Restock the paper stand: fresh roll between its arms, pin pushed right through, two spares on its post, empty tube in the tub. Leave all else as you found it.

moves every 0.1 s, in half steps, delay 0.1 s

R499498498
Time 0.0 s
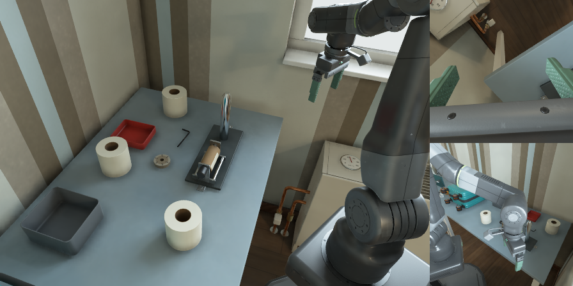C542 R593635459500600500425500433110e591531378

R494498492498502501500
R487494485496504501500
R470488470491508504500
R450484454483512507500
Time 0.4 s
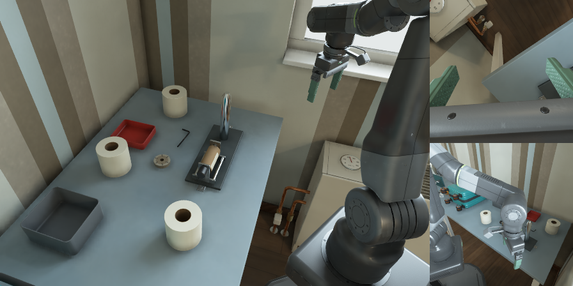C542 R591635456499600497424498435110e591531377

R437478439477516509500
R424474428473518511500
R418472423472520512500
R418470423470520513500
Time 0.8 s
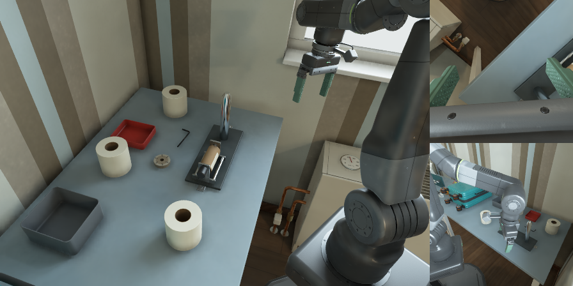C542 R576630443491598481417482447110e589530373

R417470424470522513500
R417470424469522511500
R417468424469520511500
R417468424470520513500
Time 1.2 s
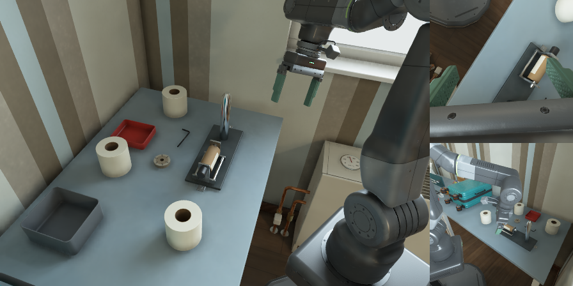C542 R558624426479590462412465467110e588529368

R417468424470522513500
R418468425470522513500
R416468426470522513500
R416468426470522513500
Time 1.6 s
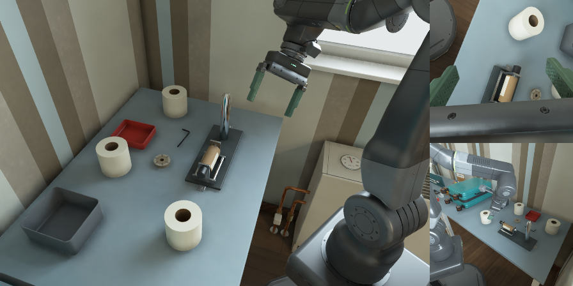C542 R540617410464577448412453490110e588528362

R416468426470520513500
R417468428472520512500
R418468430472522512500
R421468433472522512500
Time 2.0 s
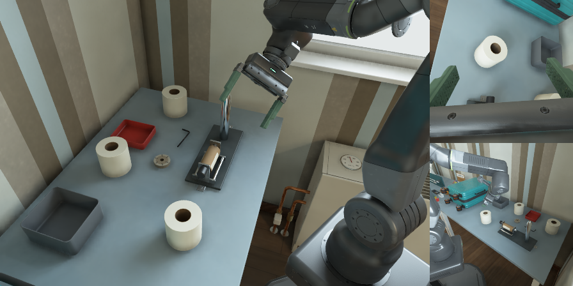C542 R521610394449562440417446515110e589527357

R435472447478516510500
R458482463484512508500
R478490481491508504500
hold
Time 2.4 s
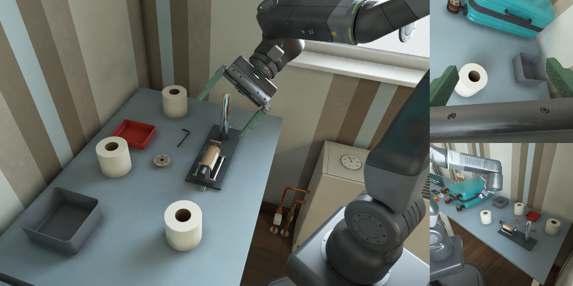C542 R509605383439549438423445532110e591527354

hold
R500502500
R498508497497502499500
R497518495495506496500
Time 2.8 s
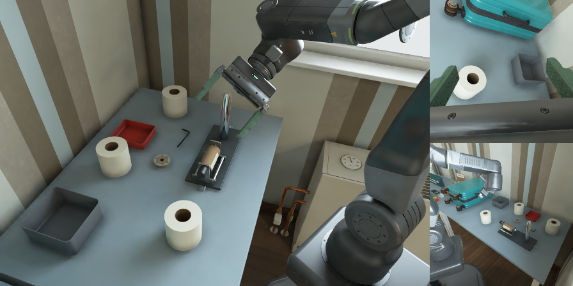C542 R509605383439549438423445533110e591527354

R493538493493510493500
R489554488489516491500
R485570486485520486500
R484580484483522482500
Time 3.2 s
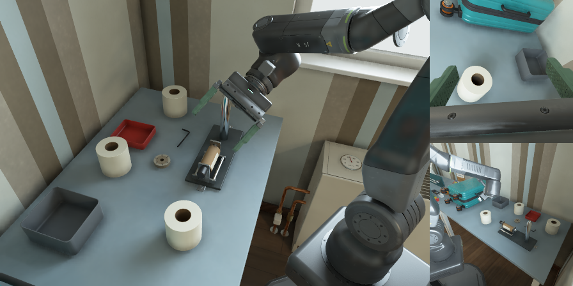C542 R507615381436548440424453544110e588527356

R483584482482524484500
R483586482482526484500
R483586482482526481500
R484586484483524482500
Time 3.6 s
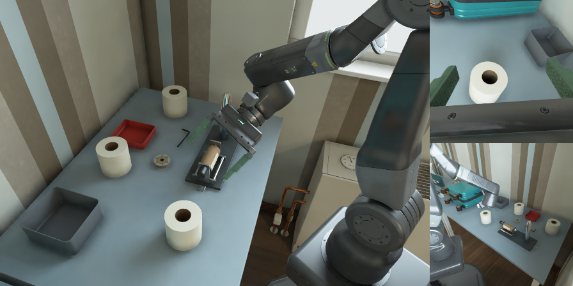C542 R503634377431549446429470564110e580529364

R484586484483524482500
R484584484483524482500
R486580483483522482500
R487574485484522484500
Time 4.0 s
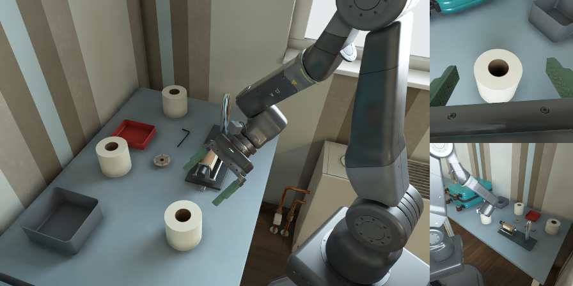C542 R499653374429551452439489578110e567535374

R490554490488516489500
R496532493494510495500
R499514496
hold
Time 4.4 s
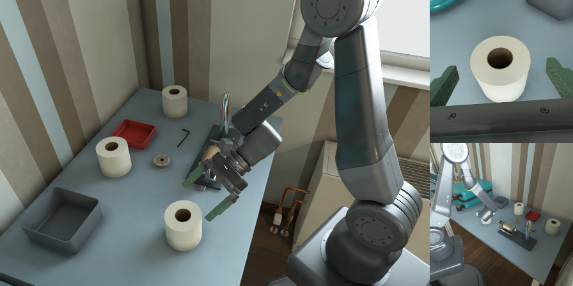C542 R497664372428553456447500585110e556541382

R502500499500500500500
hold
hold
R499504498
R494512495
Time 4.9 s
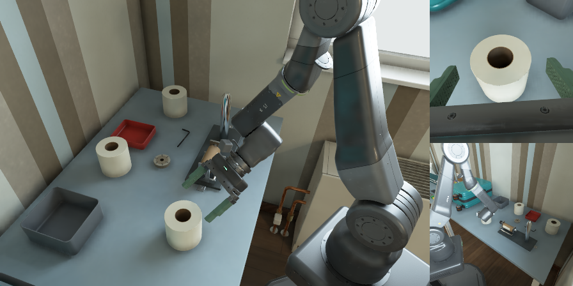C542 R497664372428553456448500585110e556541382

R488526489
R481536486
R477548484
R475554481
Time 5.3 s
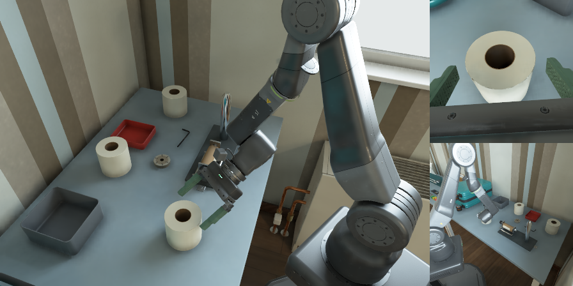C542 R493671369428553456448500585110e550545385

R473550482
R476540482
R484526487
R490514492
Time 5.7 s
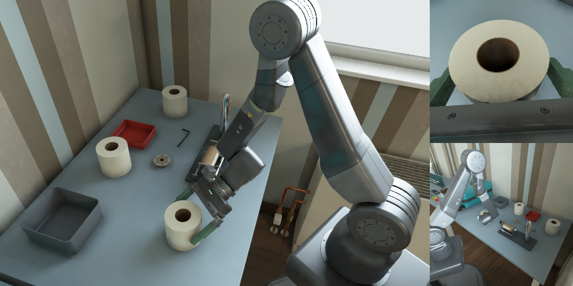C542 R487681365428553456448500585110e537555390

R497506495
hold
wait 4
R503496501
hold
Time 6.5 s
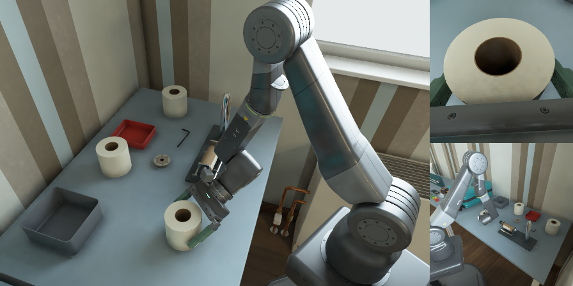C542 R486683365428553456448500585110e535557390

R502498499
hold
hold
R502498499499500498475
hold
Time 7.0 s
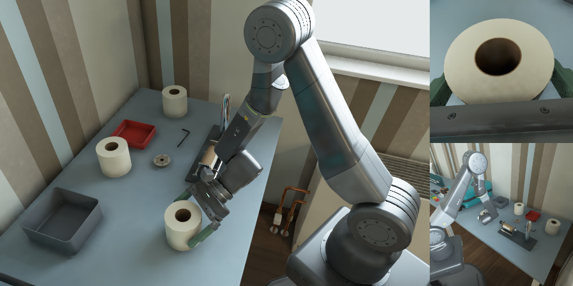C542 R486682365428553455448500585110e535557390

hold
hold
hold
hold
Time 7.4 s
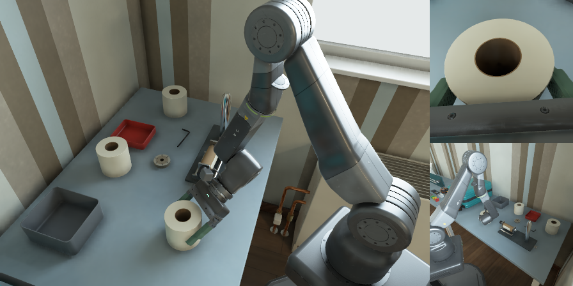C542 R486682365428553455447501585094e535557389

hold
hold
R502492499
R502478499
R504458502
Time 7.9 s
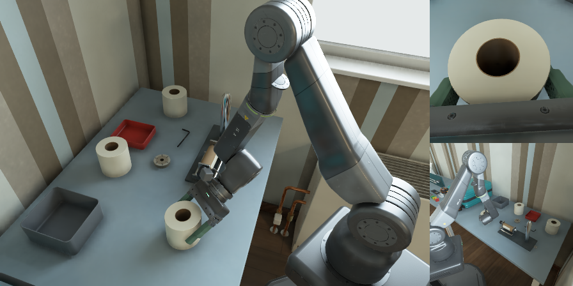C542 R486682365428553455448501585088e536556389

R507438510
R511432531
R518438555
R522448575
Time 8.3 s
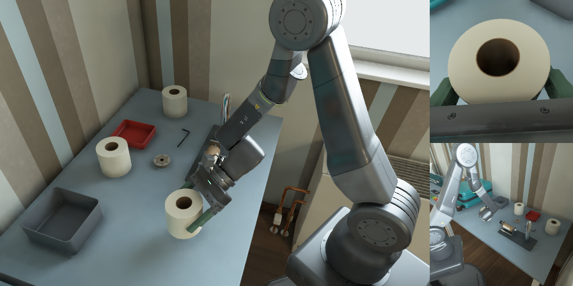C542 R488670368428553455447500585088e546546383

R523452584
R525454587
R525454587501500502500
R525456587
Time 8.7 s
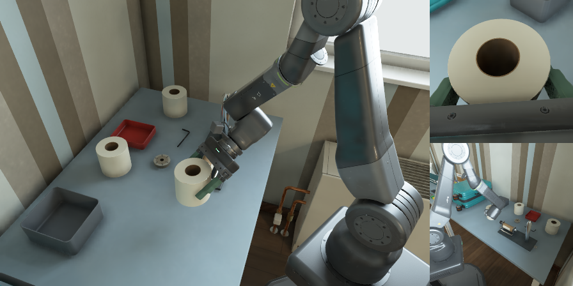C542 R493659386428553455447501585088e558541384

R525456587
R525454587
R525454587
R527456586
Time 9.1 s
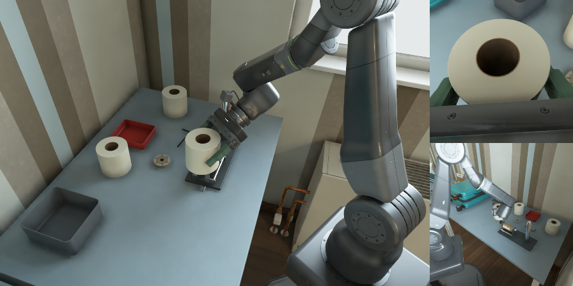C542 R498649406428553455447500585088e566539387

R527456586
R524454585
R524454585
R525456587
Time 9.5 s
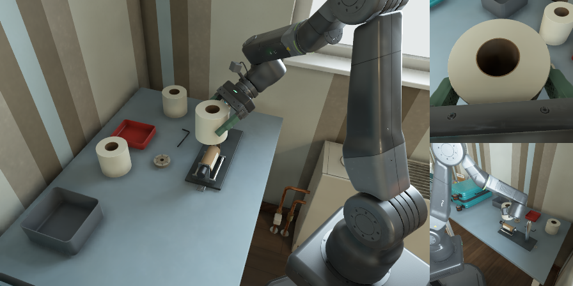C542 R504640425428553455447500585088e571540392

R525456587
R526454584
R526456584
R523466581
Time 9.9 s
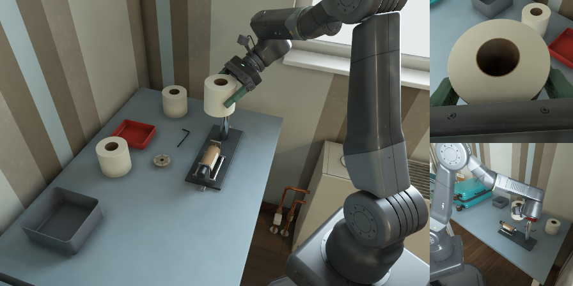C542 R509630445428553455447500585088e574543398

R521484573
R518500558
R514508541
R506508523
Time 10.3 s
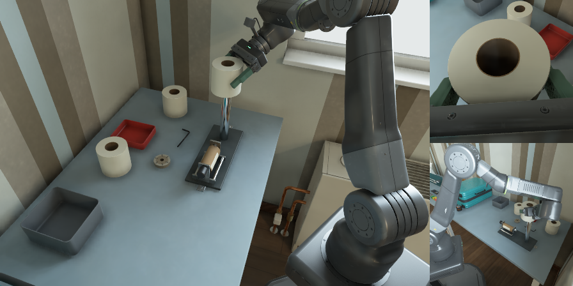C542 R514626462428553455447500585088e575548408

hold
hold
R501498497
hold
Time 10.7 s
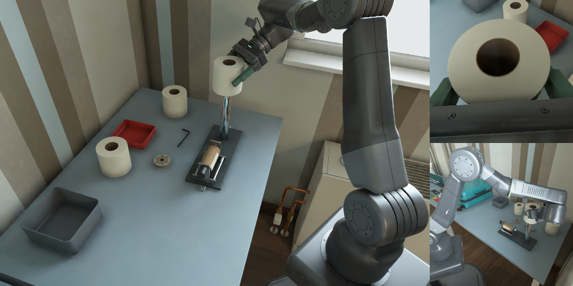C542 R515627465428553455447500585088e575550410

R501506497
R499522496
R499540496
R499556498
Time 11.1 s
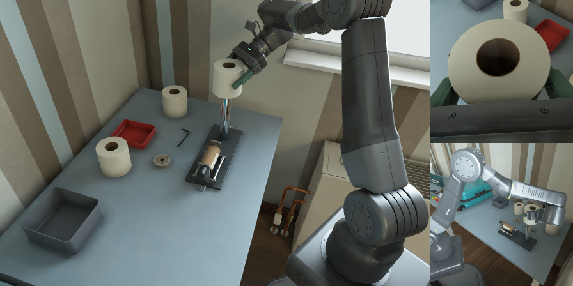C542 R515631465428553455447500585088e575551411

R500570500
R501580497
R501586497
R501588497
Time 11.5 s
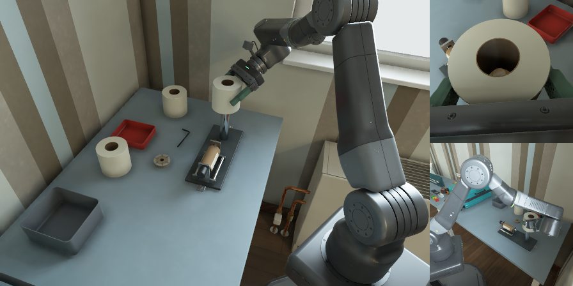C542 R515647465428553455447500585088e573557417

R501588497
R501588497
R501586497
R501580497
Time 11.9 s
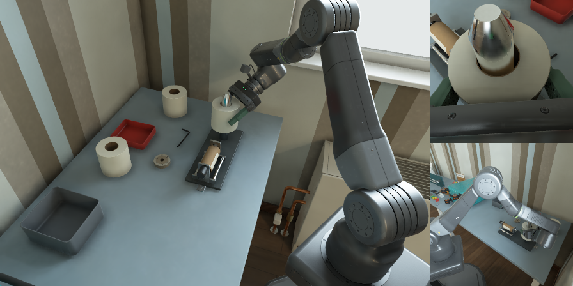C542 R515667465428553455447500585088e570566426

R501564497
R501540497
R501518497
hold
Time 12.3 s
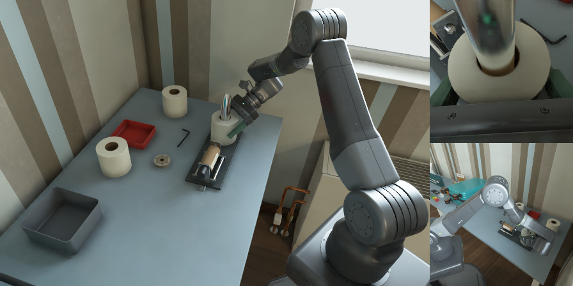C542 R515680465428553455447500585088e568575432

hold
R499498498
hold
hold
R501498497
R501498497500500500521
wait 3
